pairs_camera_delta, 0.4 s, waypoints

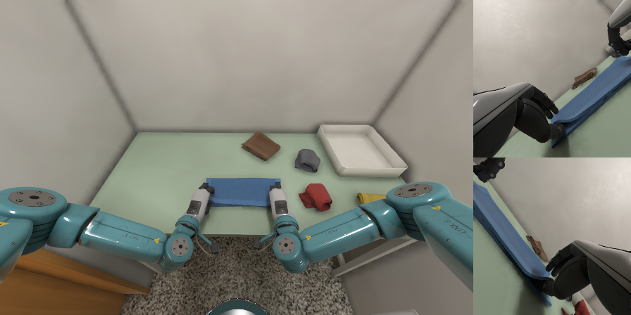R 140 140 609, 18 7 98, -9 -99 9, 21, tips 15 29 124, 21 65 125, 4 65 125. L -94 143 605, 15 9 98, -8 99 -8, 22, tips 15 -28 124, 21 -65 125, 4 -65 125. Base. Head -5 46. Camera 1365, 0 -69 -72

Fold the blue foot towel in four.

R: position x=+1 y=+6 z=-6 rotation rx=+0.5 ry=-0.7 rz=+0.0 grip=-1 thumb thumb_x=+0 thumb_y=+1 thumb_z=+0 index index_x=+0 index_y=-1 index_z=+0 middle middle_x=+0 middle_y=-1 middle_z=+0 | L: position x=-1 y=+4 z=-6 rotation rx=+0.5 ry=+0.0 rz=+0.0 grip=-2 thumb thumb_x=+0 thumb_y=-1 thumb_z=+0 index index_x=+0 index_y=+1 index_z=+0 middle middle_x=+0 middle_y=+1 middle_z=+0 | base forward=+0 left=+0 turn_left=+0.0
